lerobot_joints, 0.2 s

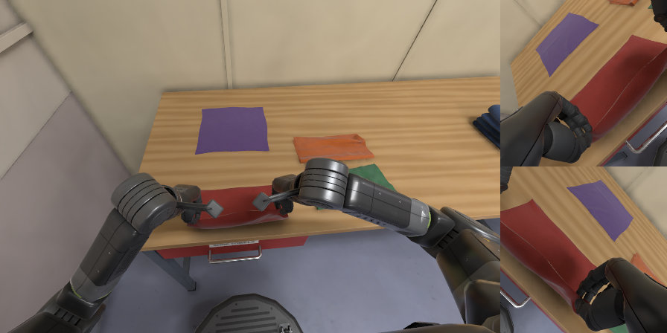R joints 41 39 -54 136 36 -102 59, 337 -120 893, -16 -3 -99, 97 20 -16, 0, tips 17 44 121, 21 58 124, 5 58 124, -13 55 122, -28 57 109. L joints 23 21 -35 136 18 -114 36, 336 107 891, -15 3 -99, -97 20 15, 0, tips 15 -44 122, 20 -57 126, 4 -55 124, -13 -50 122, -27 -52 109. Torso joints 303. Base. Head -6 49. Camera 85 -8 1389, 63 -7 -77, -10 -99 0
{"right_j1.pos": 41.3, "right_j2.pos": 39.2, "right_j3.pos": -54.1, "right_j4.pos": 136.2, "right_j5.pos": 35.8, "right_j6.pos": -101.8, "right_j7.pos": 58.6, "right_grip.pos": 0, "right_thumb_x.pos": 16.6, "right_thumb_y.pos": 43.6, "right_thumb_z.pos": 121.0, "right_index_x.pos": 21.1, "right_index_y.pos": 57.7, "right_index_z.pos": 124.2, "right_middle_x.pos": 4.5, "right_middle_y.pos": 57.7, "right_middle_z.pos": 123.6, "right_ring_x.pos": -12.7, "right_ring_y.pos": 54.6, "right_ring_z.pos": 121.7, "right_little_x.pos": -28.0, "right_little_y.pos": 57.2, "right_little_z.pos": 109.2, "left_j1.pos": 23.0, "left_j2.pos": 20.6, "left_j3.pos": -35.0, "left_j4.pos": 136.0, "left_j5.pos": 18.2, "left_j6.pos": -113.8, "left_j7.pos": 36.4, "left_grip.pos": 0, "left_thumb_x.pos": 15.5, "left_thumb_y.pos": -43.6, "left_thumb_z.pos": 121.8, "left_index_x.pos": 20.4, "left_index_y.pos": -56.6, "left_index_z.pos": 125.6, "left_middle_x.pos": 3.8, "left_middle_y.pos": -54.7, "left_middle_z.pos": 124.3, "left_ring_x.pos": -12.8, "left_ring_y.pos": -50.3, "left_ring_z.pos": 122.0, "left_little_x.pos": -27.1, "left_little_y.pos": -52.4, "left_little_z.pos": 109.4, "t1.pos": 302.5, "forward.pos": 0.0, "left.pos": 0.0, "turn_left.pos": 0.0, "pan.pos": -5.8, "tilt.pos": 48.6}

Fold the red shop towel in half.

{"right_j1.pos": 40.6, "right_j2.pos": 39.2, "right_j3.pos": -54.6, "right_j4.pos": 137.3, "right_j5.pos": 35.9, "right_j6.pos": -102.7, "right_j7.pos": 59.0, "right_grip.pos": 0, "right_thumb_x.pos": 16.9, "right_thumb_y.pos": 52.2, "right_thumb_z.pos": 117.5, "right_index_x.pos": 20.1, "right_index_y.pos": 50.6, "right_index_z.pos": 121.9, "right_middle_x.pos": 4.6, "right_middle_y.pos": 55.2, "right_middle_z.pos": 122.6, "right_ring_x.pos": -12.7, "right_ring_y.pos": 55.2, "right_ring_z.pos": 121.7, "right_little_x.pos": -27.9, "right_little_y.pos": 57.1, "right_little_z.pos": 109.3, "left_j1.pos": 21.9, "left_j2.pos": 20.9, "left_j3.pos": -35.0, "left_j4.pos": 137.1, "left_j5.pos": 18.8, "left_j6.pos": -114.3, "left_j7.pos": 36.5, "left_grip.pos": 0, "left_thumb_x.pos": 16.9, "left_thumb_y.pos": -55.7, "left_thumb_z.pos": 116.8, "left_index_x.pos": 20.3, "left_index_y.pos": -45.0, "left_index_z.pos": 121.3, "left_middle_x.pos": 4.2, "left_middle_y.pos": -51.8, "left_middle_z.pos": 123.1, "left_ring_x.pos": -12.8, "left_ring_y.pos": -50.3, "left_ring_z.pos": 122.0, "left_little_x.pos": -27.0, "left_little_y.pos": -52.3, "left_little_z.pos": 109.4, "t1.pos": 302.5, "forward.pos": 0.0, "left.pos": 0.1, "turn_left.pos": 0.0, "pan.pos": -5.7, "tilt.pos": 48.6}
